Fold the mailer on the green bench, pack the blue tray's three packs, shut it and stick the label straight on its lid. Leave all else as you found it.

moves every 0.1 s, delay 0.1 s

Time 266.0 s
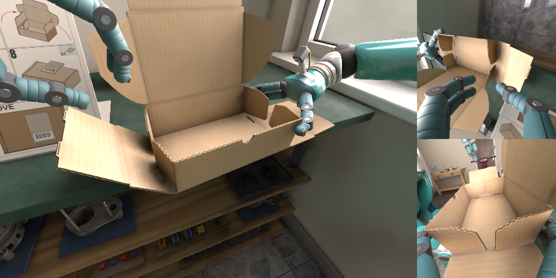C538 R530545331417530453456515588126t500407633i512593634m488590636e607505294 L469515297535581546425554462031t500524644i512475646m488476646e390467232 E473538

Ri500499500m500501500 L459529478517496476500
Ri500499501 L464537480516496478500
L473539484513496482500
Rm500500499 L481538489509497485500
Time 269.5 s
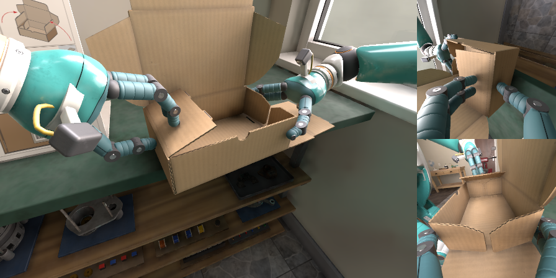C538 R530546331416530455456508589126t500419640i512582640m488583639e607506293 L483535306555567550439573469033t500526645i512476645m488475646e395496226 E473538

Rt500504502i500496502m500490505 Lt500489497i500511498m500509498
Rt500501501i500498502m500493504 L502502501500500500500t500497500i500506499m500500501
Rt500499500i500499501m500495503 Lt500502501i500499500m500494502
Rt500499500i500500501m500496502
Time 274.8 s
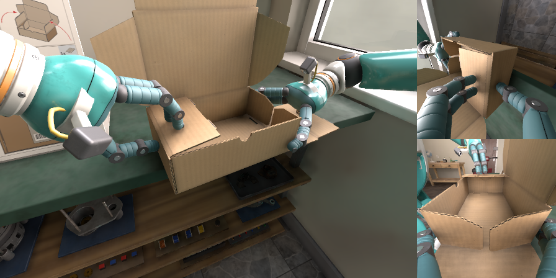C538 R530549331414531458455496589126t500415637i512585638m488586638e609507291 L484537306553568550437571469033t500526645i512474646m488477646e396496228 E473538

R501500500i500498501 Lt500498500
R501500500
hold
Rt500501500i500499500 Lt500500499m500499500
Lt500501500i500502500
L500502500501502495500t500496499i500505499m500502499
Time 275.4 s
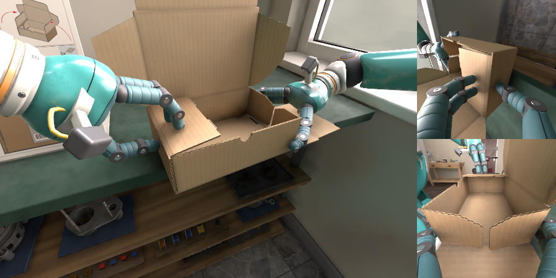C538 R531549331414530458455497589126t500415638i512584638m488586638e609507291 L484537306553568550437571469032t500525645i512474647m488477646e396496228 E473538

Rt500501500i500500501 L499504499503505487500
L498505498505507480500
Ri500500501 L496505499508506478500i500507499m500502500e495517475
L495505500510502478500t500498500i500506499m500502500e506537467
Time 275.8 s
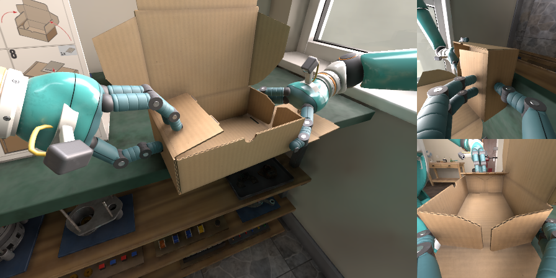C538 R531549331414531459456496589126t500415637i512587637m488586638e609507291 L484537306569553549452584477028t500522644i512475647m488478646e394498223 E473538

Ri500497501 L496508500509500481500e517549465
Rt500502501 L497515500506499489500e519539476
Ri500496502 L500520501e514523488
Ri500496502 L501521501e510514495
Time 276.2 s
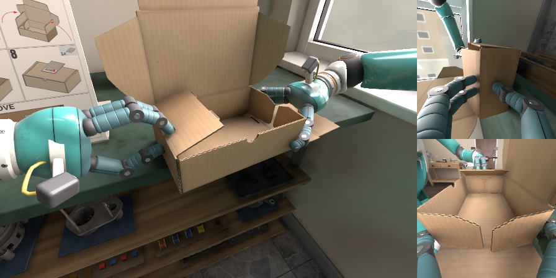C538 R531549331414531459456497590126t500415637i512587637m488586638e609507291 L482540306579531553471595487027t500519643i512474647m488476647e398513210 E473538

Ri500495502 L501520500499500500500e508510498
hold
R498500500500499500500t500502502i500495503 L502508501497500504500
L504498501494500511500t500501500i500515497m500514497
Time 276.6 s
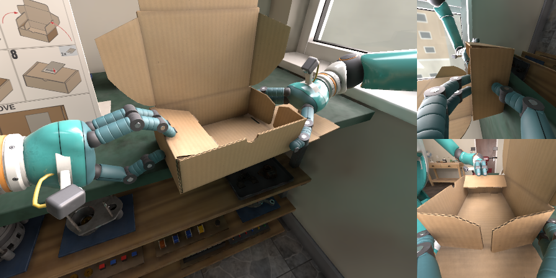C538 R531549331414530459456497590126t500415637i512586637m488586638e609507291 L482543306579530553472595487033t500517643i512467648m488468648e401517209 E473538

Ri500495503 L505489502491501517500e481456533
L505485502490500519500t500497499i500514497m500514497e490463532
L505491502491499520500t500496499i500510498e500475529
Ri500495503 L505497502492498521500
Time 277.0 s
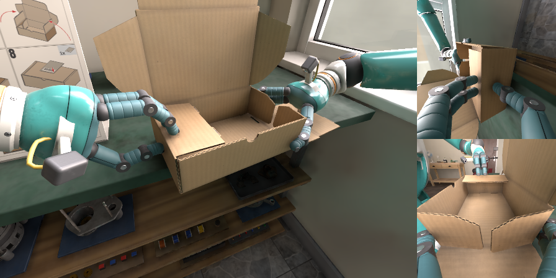C538 R531549331414530458455497589126t500414637i512586637m488586638e609507291 L483538306570554548451584477022t500519643i512479646m488480645e395503219 E473538

R499500500t500503501i500495503 L505500503491498522500t500500501i500502500m500500501
L504502503492498521500
Rt500503501 L504504503493498521500
L503505502493498521500
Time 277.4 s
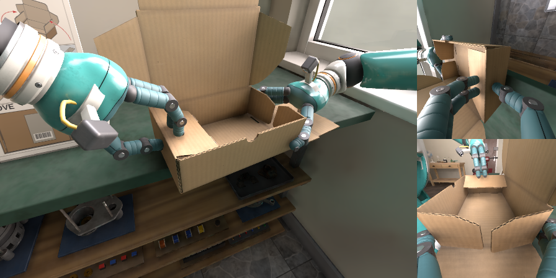C538 R531549331414530458455497589126t500415637i512586637m488586638e609507291 L485538307549577542429563467021t500518644i512480645m488481646e398494232 E473538

Ri500494504 L502506501493498521500m500501500
L503509501493498523500
L504512501492498528500
L504513502491499530500i500502500m500501500
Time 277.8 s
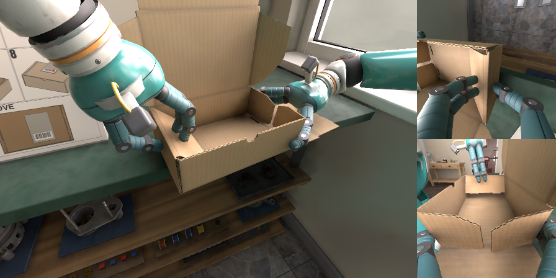C538 R531549331414530458455497589126t500415637i512586638m488586638e609507291 L486541307520592535415534460022t500519644i512478646m488481646e408487246 E473538

L503514502491500527500i500501500m500501500
L502515501492500522500t500501500i500499500m500499500
L502516501494500516500t500502500i500497500m500497500
Rt500502502 L501513501496500509500t500499500i500501500m500500499
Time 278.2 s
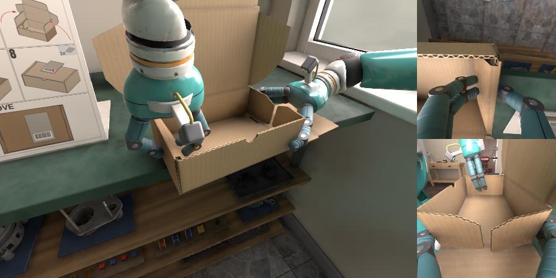C538 R531549331414530458455497589126t500415637i512586638m488586638e609507291 L487546307486596524409497458025t500520645i512477646m488480646e427481259 E473538

Ri500494503 L499507499500500501500m500501500
L496503498502500495500t500495499i500504500m500504500
Ri500494502 L495501497503500493500t500486495i500511497m500510497
Rt500503501 L494501497504500492500t500479491i500518494m500517494
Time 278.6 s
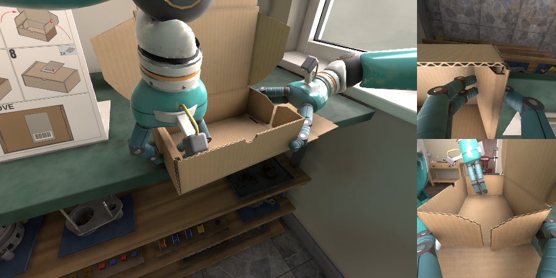C538 R531549331414530458455497589126t500415638i512585638m488586638e609507291 L486549307486596524409497458025t500520645i512475646m488479646e429482260 E473538

L494501497505500490500t500480491i500519494m500518494
L495500498505500490500t500481492i500520494m500519494
Rt500503501 L495500498504500490500i500519493m500520493
Ri500496502 L495499498503500492500i500517494m500519493e481502488
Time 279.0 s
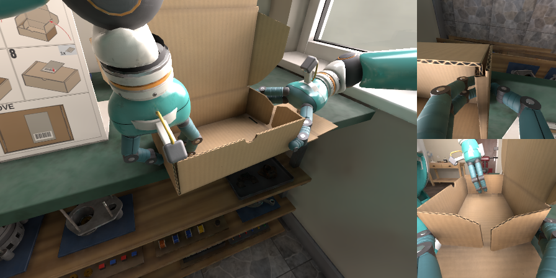C538 R531549331415531458455497589126t500415638i512584638m488586638e609507291 L484549306498595530410512458012t500512642i512482645m488483645e420485255 E473538

Ri500497502 L495500498502499494500t500486494i500515494m500518493e486500491
L496500498500499499500t500488495i500511496m500516494
L499501499496500508500i500512496
Ri500497501 L501500501495500512500t500487494m500517493
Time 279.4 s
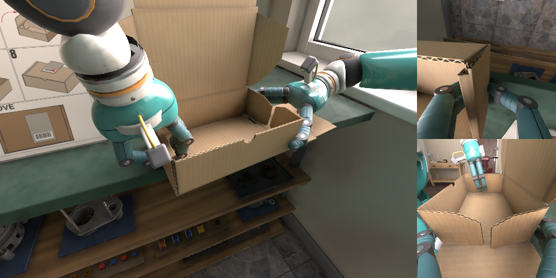C538 R531549331415531458455497589126t500415638i512584638m488586638e609507291 L483549306503595531411516458004t500508641i512487644m488487645e415485251 E473538

L502500501497500508500t500486494
L500500500t500489496i500509497m500513495
Ri500498501 Lt500492497i500507498m500511496
hold
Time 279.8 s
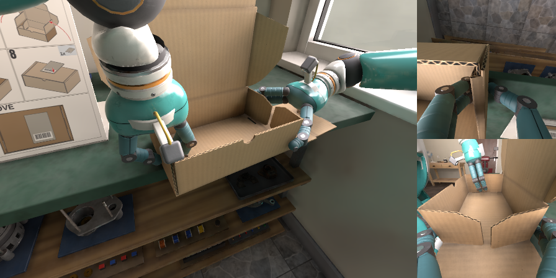C538 R531549331415530458455497589126t500416638i512584638m488586638e608507291 L483549306493596528410506458004t500509643i512487644m488488645e421483255 E473538

R500499500499500500500t500494498i500504499m500502499
R499497500497500498500t500498500i500501500m500499501 Lt500490496i500509497m500513495
R498496499495499497500t500503502i500497502m500495503
R497495499494499497500t500497498i500504498m500504498 L500502500
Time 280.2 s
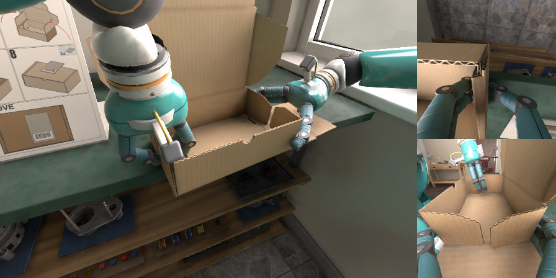C538 R530548331415531457455500589126t500412637i512586638m488586638e608506291 L483549306493596528410506458004t500510643i512488645m488489645e420483255 E473538

R498496499494499497500t500495497 L501504500t500493497i500505498m500507497
R499498499t500494497m500506497 L502504500t500499500i500501500m500501500
Ri500502499m500502498 L503503501t500501500i500499500m500499500
Rt500499500m500501500 L503500501t500502500i500497500m500497500
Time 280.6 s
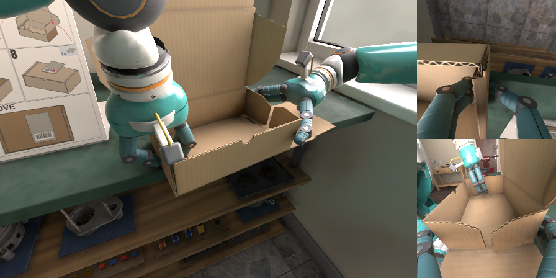C538 R530547330417531454454507588126t500409635i512590636m488590636e607505293 L483549306493596528410506458006t500511644i512488645m488489645e421483255 E473538

L503489502t500502499i500496500m500496500
L501468501t500504500i500495500m500495500
Rm500499500 L498455501498500500500t500508501i500494501m500494501
Rt500501500 L493459502493500498500t500508501i500496501m500495501
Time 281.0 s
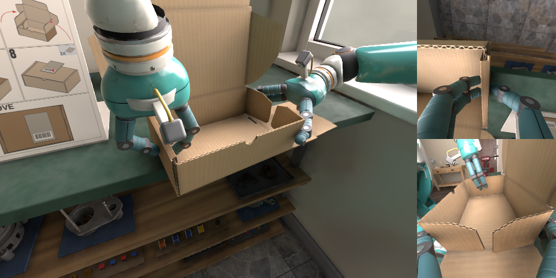C538 R530547330417531454454507588126t500408635i512591635m488591636e607505293 L484541306493596528410506458014t500515644i512483645m488484646e421480256 E473538

L490472502489499497500t500506501i500497501m500496501
Ri500499501 L492487502492499498500
hold
hold
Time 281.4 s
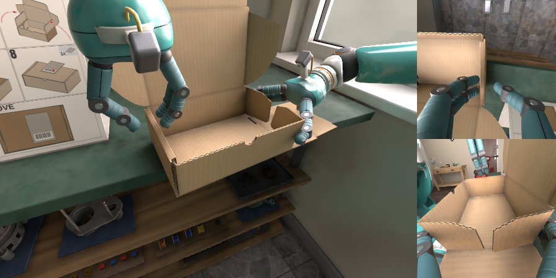C538 R530547330417531454454507588126t500408634i512591635m488590636e607505293 L481531307496599517410504456025t500522645i512480646m488480647e419473257 E473538

L496499501491499498500m500499500
Ri500498501 L492499501483499496500
L494504501487499497500
L498510500
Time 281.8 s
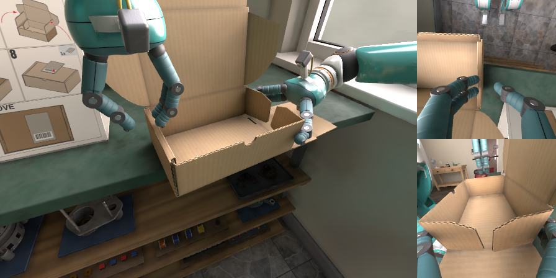C538 R530547330417531454454507588126t500408634i512591636m488590636e607505293 L479530307500600502411501455025t500522645i512480646m488479647e420473258 E473538

Rt500501501 L500516499499500500500
R500499500 L500517500
L499515499i500498502
L498513498i500495504
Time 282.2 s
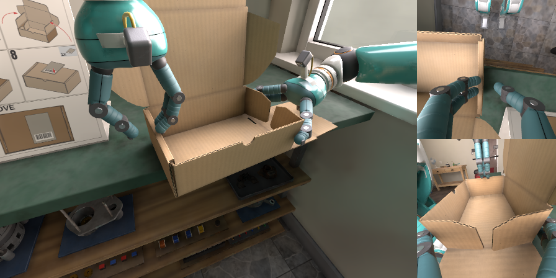C538 R530547330417531454454507588126t500409635i512590636m488590636e607505293 L479534307501600501411501455023t500522645i512483643m488479646e421476258 E473538

Ri500501500 Li500493505
Rt500499500i500501500 Li500490507
R500499501 Li500487507
Li500486508
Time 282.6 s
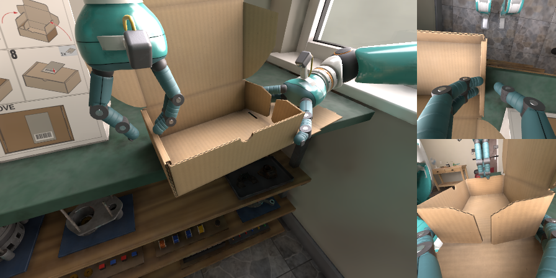C538 R530547330417531454454507588126t500409635i512591636m488590636e607505293 L479535307501600501411502455022t500522645i512487642m488479646e421476258 E473538

Li500483509
R500498502 Li500482509
Li500481509
Li500482508
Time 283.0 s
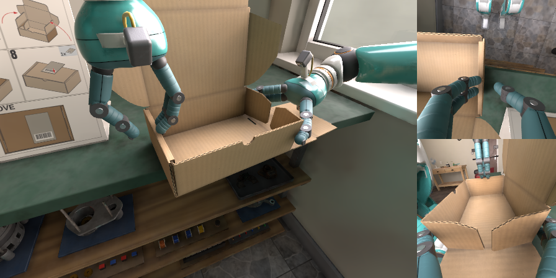C538 R530546330417531454454507588126t500408635i512591636m488590636e607505293 L479534307502600501411502455024t500522645i512483644m488479646e421476258 E473538

Li500481507
Li500481507
R500499502t500497497i500503498m500504498 Li500480507
R502498503
R511497507i500503498 Li500479506
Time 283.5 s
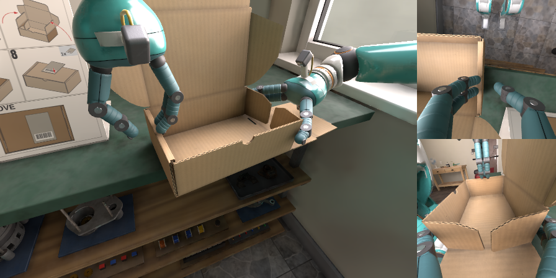C538 R530546331417531454454507588126t500408635i512591636m488591636e607505293 L479534307502600501411502455024t500522645i512482645m488479646e421476258 E473538

R525495514 Li500479506
R531491516t500511507i500493504m500492505 L499509499t500509500i500469504m500492500
R527487513t500513509i500490507m500489507 L499501498t500517500i500458502m500483500
R522484510t500512509i500490507m500490507 L499491498t500524500i500457497m500479500
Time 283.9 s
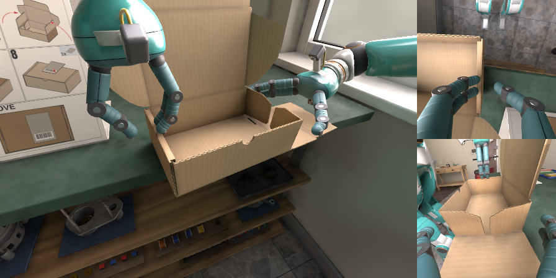C538 R539544335417531454454507588126t500407634i512593635m488593635e608503294 L479534307502600500411502455030t500523645i512476648m488478647e421476258 E473538

R521482508t500510507i500487508m500487508 L499477499t500520500i500489496m500479500
R518484506501499499500t500510505i500486507m500488507 L508480504502500501500t500512500i500506498m500487500
R513484505503498497500t500511503i500487505m500487505 L523488515504500502500i500512500
R508484504505497495500t500509501i500489502m500488502 L534497522504500503500i500508500
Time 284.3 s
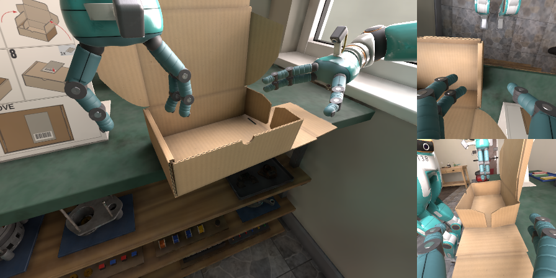C538 R548536338417532454453506588126t500422644i512578644m488578644e611498295 L480528307500600501411501455080t500547645i512444647m488455647e422472259 E473538

R505486503508496494500i500488501m500489501 L537506523503500502500
R503487502510496493500t500501500i500488500m500488500 L533516519502500501500
R502487502510496493500t500501500i500488500m500488500e509479502 L526527515
R501487502510495493500t500508500i500489500m500489500e507480502 L518536510501500500500
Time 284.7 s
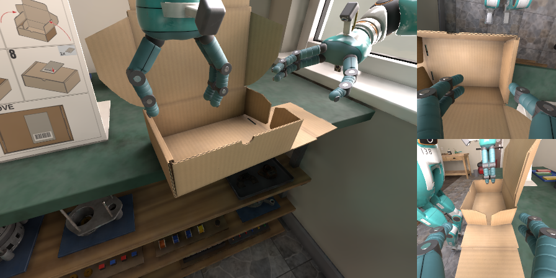C538 R550530340423544454449501586115t500431645i512563647m488563647e614491296 L494529316497600505411500455079t500548645i512452647m488453647e438472264 E473538

R501487502510495493500t500511500i500488500m500489500 L510541506
R500488502510496492500t500511500i500488500m500489500 L505539502
R500488503510496492500t500510500i500488500m500489500 L502530500e505513497
R500488503510495493500t500509500i500488500m500488500 L500523499
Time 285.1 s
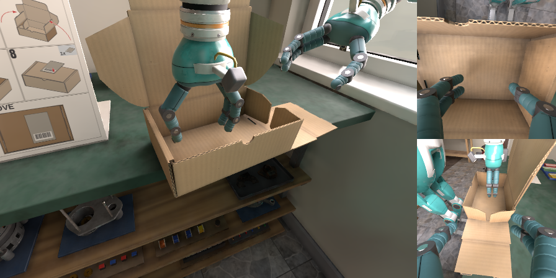C538 R551525341431559457443494582091t500441646i512549647m488549647e617483297 L500545319496600506411500455079t500548645i512452647m488453647e447480264 E473538

R499489503510495493500t500509500i500490500m500489500 L499520500
R499490503511495493500t500509500i500495500m500495500 L500516500
R499491504510496493500t500510500i500496500m500495500
R498492505510496493500t500510500
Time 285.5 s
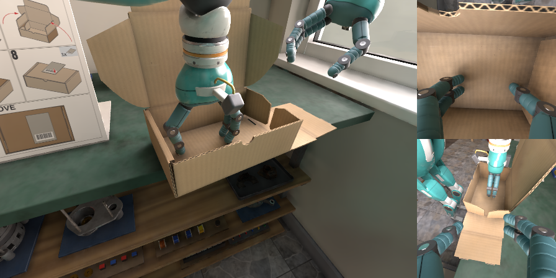C538 R551521342442572463436488576069t500451646i512537647m488537647e618477298 L500551320498600507411501455078t500549645i512454645m488453647e448483264 E473538

R497492506510495493500t500510500 Li500498502
R497492506510495492500t500504499i500495499m500494499 L498514498t500500501m500499500
R497492506510496492500t500502500i500499500m500499500 Li500497502
R496493507510496493500t500506499i500496499m500496499 Li500497503
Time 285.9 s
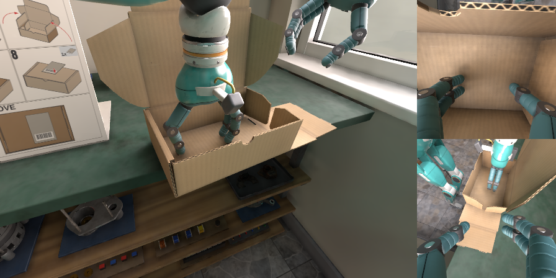C538 R550518344453583471430485570055t500462645i512534647m488534647e618472299 L500551320498600507411501455078t500549645i512454645m488453647e448482264 E473538

R496494507510495493500t500502500i500502500m500502500 Li500496503m500499500
R497495506508496495500 Lt500500501
R499497503504498497500
R500499502 Li500495503
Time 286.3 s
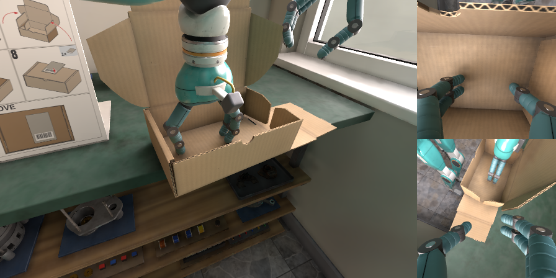C538 R549515346463591480424483563051t500465645i512534646m488533646e617469300 L500551320499600507411502455078t500548645i512454646m488452647e447482264 E473538

hold
hold
Li500494502
hold
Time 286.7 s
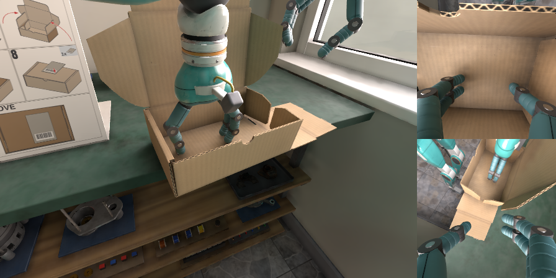C538 R549515346464591481424483562053t500464645i512535646m488534646e617469300 L500551320499600507411502455078t500548646i512454647m488452647e447482264 E473538

R500501502 Lt500501501i500493502
R500502502
Li500493501
Li500492501
hold
R497500502 Li500492501
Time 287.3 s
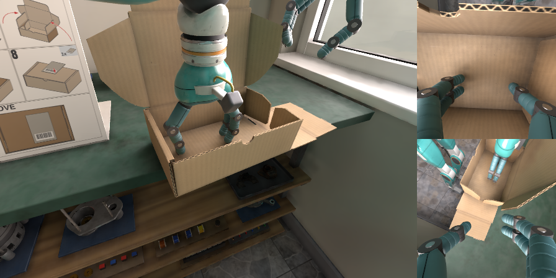C538 R549515346464591481424483562053t500464645i512535646m488534646e617469300 L500550320499600507411502455078t500548646i512454647m488452647e447482264 E473538

R486501506501499501500 Lt500502500
R473503510502498501500 Li500491501
R466502509501498501500
R465499507 Lt500502500
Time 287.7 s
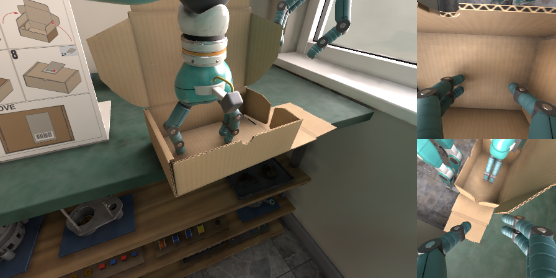C538 R543516348463591482423481561053t500464645i512535646m488534646e613472303 L500551320499600507411502455078t500548646i512454647m488452647e447482264 E473538

R465496503
R468495500501499500500t500503500i500497500m500498500 Li500490501
R480497499503494502500t500505500i500496500m500496500
R494500499505487503500t500503500i500497500m500497500 Lt500503500
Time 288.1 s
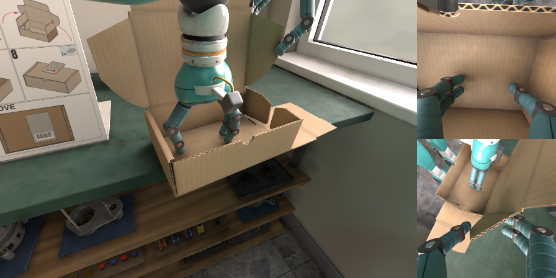C538 R529514349463591482422480560052t500465645i512534646m488534646e603475309 L500551320499600507411502455078t500548646i512454647m488452647e447482264 E473538

R501502502507480504500t500504500i500497500m500496500 Li500490501
R501502506509476505500t500510498i500492499m500492499
R499502508509477505500t500500501i500499500m500500501 Li500489501
R499502508508480504500m500502500e496499502
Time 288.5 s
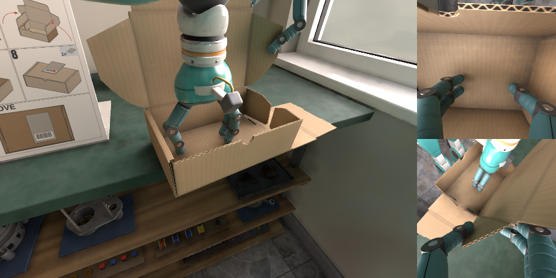C538 R527514349463591481411471535042t500470645i512531646m488529646e601476310 L500551320499600507411502455078t500548645i512454647m488452647e447482264 E473538

R499502508508481504500t500495501i500501501 Lt500504500
R499502507508481504500i500499501m500501500
R497501507507481503500 Li500488500
R497501507507481503500i500499500
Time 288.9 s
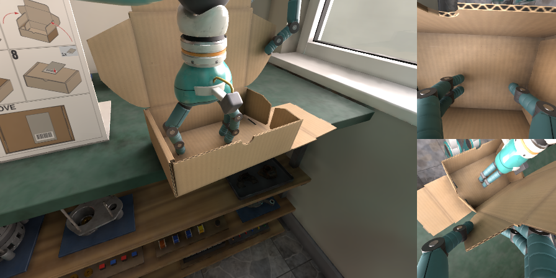C538 R527515352462590481408462504046t500468646i512532647m488531646e599477311 L500551320499600507411502455078t500548645i512453647m488452647e447483264 E473538

R496501507507482504500t500507499i500495499m500496500
R496501506507484503500t500510498i500493498m500494499
R499501502502496501500t500507498i500495498m500496499 Li500488501
R502501499496510498500t500500499i500501500m500501500 Lt500505501i500487501
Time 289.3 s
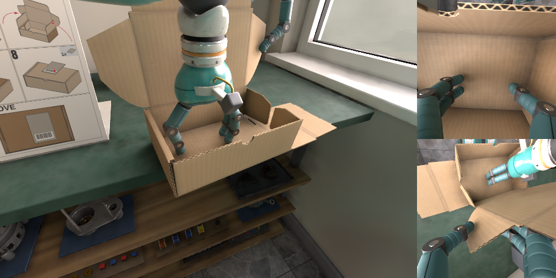C538 R525515354463591480412458476039t500471645i512528646m488528646e596477312 L500551319499600507411502455078t500548645i512453646m488452647e447483264 E473538

R504501497493517497500t500495501i500504501m500504501
R504501497492518496500t500493501i500506501m500506501
R503502496492520496500t500493501i500506500m500505500
R502502496491523496500i500505500 Li500486501
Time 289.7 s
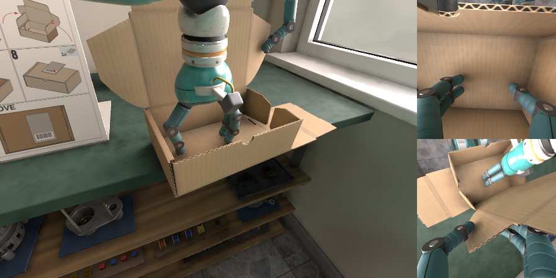C538 R526514353462591480408461497042t500470645i512529646m488529647e598477312 L500551320498600507411502455078t500548646i512453646m488452647e447482264 E473538

R502501496490524495500t500498500i500502500
R502500497490522495500
R501501498494514497500t500501500 Lt500506500
hold
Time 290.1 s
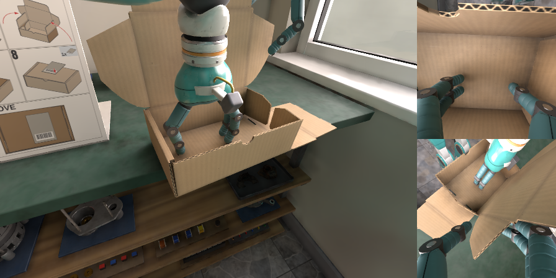C538 R527514350463591481410470532050t500465645i512533646m488532646e600476311 L500551320498600507411502455078t500548646i512453646m488452647e447482264 E473538

Li500485500
hold
R501501503
R504501508 L499513499
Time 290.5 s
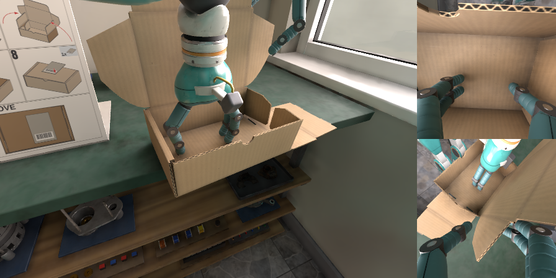C538 R527515350463591481412471537049t500466645i512533646m488532646e601476310 L500551319499600507411502455078t500548646i512453646m488452647e447482264 E473538

R508501513 L499511499t500507500i500484500
R516501515
R523501515 L498510498
R526502515e508493497 L489510495499500502500t500502499
